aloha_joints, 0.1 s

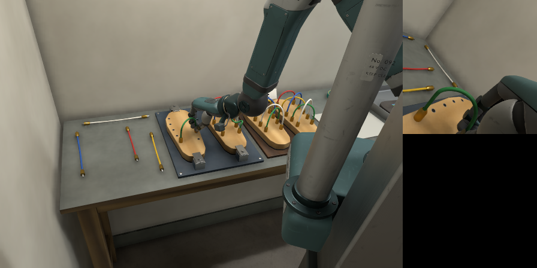R joints -62 41 129 -45 3, 289 465 61, 12 29 -95, 48 82 31, 0, tips 16 39 124, 21 53 124, 5 50 121. Torso joints 683. Base. Camera -436 279 612, 77 18 -61, 27 -96 6
[-1.080, 0.717, 2.258, -0.790, 0.053, 0.00, 0.016, 0.039, 0.124, 0.021, 0.053, 0.124, 0.005, 0.050, 0.121, 0.683, 0.000, 0.000, 0.000]

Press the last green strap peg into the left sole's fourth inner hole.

[-1.069, 0.695, 2.215, -0.632, 0.034, 0.01, 0.016, 0.041, 0.124, 0.021, 0.051, 0.123, 0.005, 0.051, 0.122, 0.683, 0.000, 0.000, 0.000]
